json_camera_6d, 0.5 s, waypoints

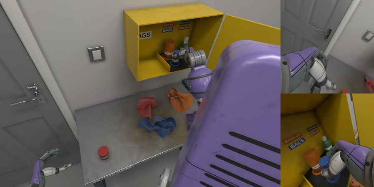R 216 -230 869, -55 -8 83, 76 -46 46, 33, tips 15 18 125, 21 66 126, 4 67 126, -13 63 122. L -334 277 637, 52 -12 85, 79 44 -42, 80, tips 15 1 125, 21 -94 125, 4 -94 125, -13 -95 122. Base. Camera 824, 2 -71 -70
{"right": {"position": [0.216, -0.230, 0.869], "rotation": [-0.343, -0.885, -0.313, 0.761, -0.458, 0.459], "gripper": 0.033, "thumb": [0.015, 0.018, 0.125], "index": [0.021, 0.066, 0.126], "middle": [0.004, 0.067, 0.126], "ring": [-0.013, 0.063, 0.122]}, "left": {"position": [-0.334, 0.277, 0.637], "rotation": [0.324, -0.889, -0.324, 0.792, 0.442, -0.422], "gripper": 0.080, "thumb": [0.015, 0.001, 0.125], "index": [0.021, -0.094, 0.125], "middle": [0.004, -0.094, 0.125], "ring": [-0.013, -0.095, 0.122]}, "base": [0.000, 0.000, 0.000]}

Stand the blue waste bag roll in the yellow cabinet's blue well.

{"right": {"position": [0.216, -0.229, 0.871], "rotation": [-0.344, -0.886, -0.311, 0.761, -0.457, 0.460], "gripper": 0.053, "thumb": [0.015, 0.008, 0.125], "index": [0.021, 0.080, 0.126], "middle": [0.004, 0.081, 0.126], "ring": [-0.013, 0.079, 0.122]}, "left": {"position": [-0.334, 0.277, 0.638], "rotation": [0.324, -0.889, -0.324, 0.791, 0.442, -0.422], "gripper": 0.081, "thumb": [0.015, 0.001, 0.124], "index": [0.021, -0.094, 0.125], "middle": [0.004, -0.094, 0.125], "ring": [-0.013, -0.095, 0.122]}, "base": [0.000, 0.000, 0.000]}
